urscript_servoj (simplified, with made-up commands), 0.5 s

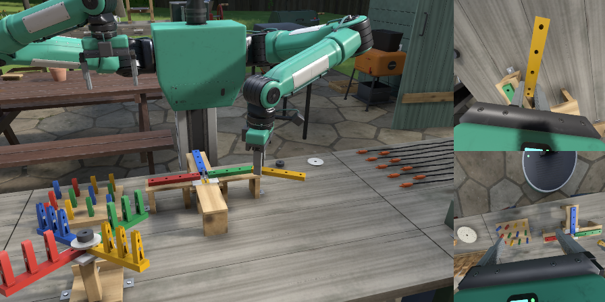R joints 117 66 -83 129 -61 107 -113, 383 -290 321, 0 1 -100, 0 100 1, 110. L joints 105 23 -110 94 -77 75 -55, 596 64 120, 0 0 -100, 84 -54 0, 21. Torso joints 570. Base. Camera 1353 -203 566, -87 21 -44, 24 97 -1
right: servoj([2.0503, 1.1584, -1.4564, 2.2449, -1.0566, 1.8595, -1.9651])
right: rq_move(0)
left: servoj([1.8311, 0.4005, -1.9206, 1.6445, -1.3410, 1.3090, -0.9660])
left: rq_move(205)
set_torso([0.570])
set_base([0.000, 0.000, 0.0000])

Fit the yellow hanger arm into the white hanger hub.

left: servoj([1.7758, 0.2007, -1.8139, 1.5561, -1.3598, 1.3707, -1.6174])
left: rq_move(254)
set_base([0.000, 0.000, -0.0005])
